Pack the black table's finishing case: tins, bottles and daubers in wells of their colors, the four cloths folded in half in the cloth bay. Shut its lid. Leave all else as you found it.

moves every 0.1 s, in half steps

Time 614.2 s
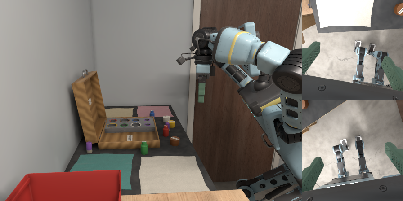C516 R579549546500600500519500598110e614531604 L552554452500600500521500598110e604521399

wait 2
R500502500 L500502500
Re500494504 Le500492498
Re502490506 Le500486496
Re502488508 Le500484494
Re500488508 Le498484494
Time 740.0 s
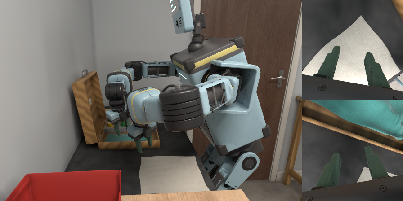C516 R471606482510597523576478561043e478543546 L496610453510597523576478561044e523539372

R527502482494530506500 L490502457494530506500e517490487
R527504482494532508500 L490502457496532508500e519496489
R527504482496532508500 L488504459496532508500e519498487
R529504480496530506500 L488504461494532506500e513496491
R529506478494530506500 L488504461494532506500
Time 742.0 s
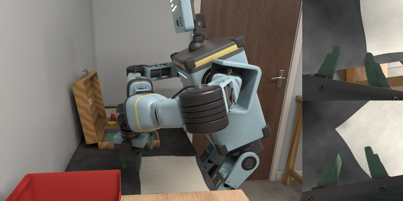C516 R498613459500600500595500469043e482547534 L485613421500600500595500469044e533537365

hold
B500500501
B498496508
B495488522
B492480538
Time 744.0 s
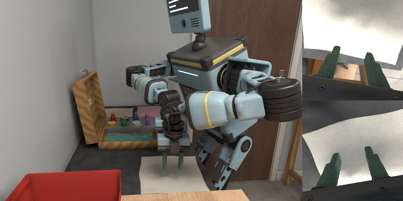C516 R523613461500600500600500503043e482547526 L523613421501600500600499503044e587537385

R502510502 L500510498
R504518506 L502518496
R506528508500498500500 L504528496
R506534508 L504534494500498500500
R507542510 L504542492
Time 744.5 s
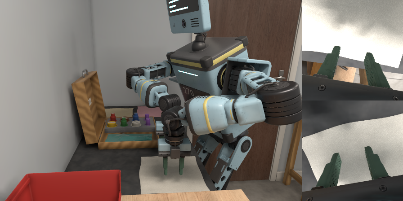C516 R524619462500600500600500504043e482550527 L524619420501600500600499504044e587539385

R507546510500498500500 L504544492500498502500
R506540508 L502540496
R504534506 L502532498
R500524502 L500524498
R500518500 L500516500
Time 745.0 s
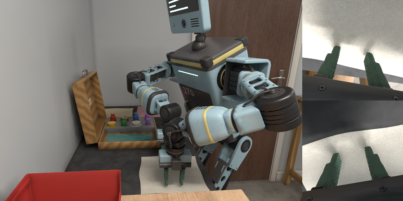C516 R525629464500600500600500505043e483556527 L524629419500600500600500505044e586543385

L500508500
hold
hold
R500500500
R500502500 L500502500
R500504500 L500504500
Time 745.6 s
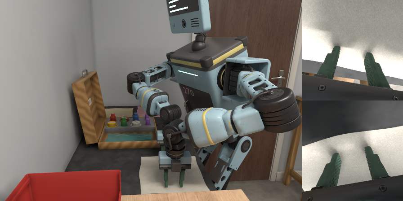C516 R525630464500600500600500505043e483556527 L524630419500600500600500505044e586544385

R500506500 L500506500
R500506500 L500506500
R500506500 L500506500
R500506500 L500506500
R500506500 L500506500
R500506500500500500495 L500506500500500500494
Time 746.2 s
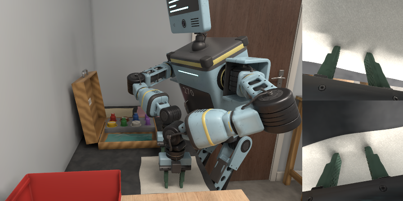C516 R525631464500600500600500505043e483557527 L524631419500600500600500505044e586545385

hold
hold
hold
R498506500500500500493 L500506500502500500493
hold
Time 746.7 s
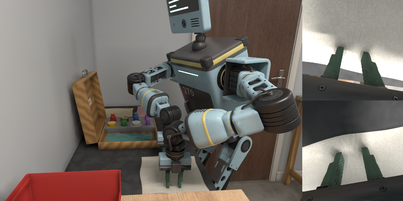C516 R525631464501600500600499505032e483557527 L524631419500600500600500505033e586545385

R498506500500500502493 L500504500500500500493
hold
R498506500502500500494 L500506500500500498494
hold
R496504500500500500493 L500506500500500500493
